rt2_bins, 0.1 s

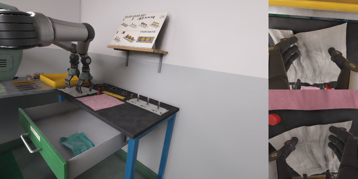R 608 24 827, -1 0 -100, -98 21 1, 75, tips 0 -48 145, 23 46 146, 0 46 146, -23 46 147. L 645 197 829, -2 1 -100, 98 -21 -2, 75, tips 0 47 145, 23 -45 147, 0 -46 147, -23 -45 147. Base. Camera -159 -790 1153, 87 43 -25, 47 -88 11

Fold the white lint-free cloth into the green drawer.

0 128 128 128 128 128 128 100 128 127 128 128 130 128 128 130 128 128 129 128 128 128 129 128 128 128 105 128 126 128 128 129 128 128 129 128 128 129 128 128 128 128
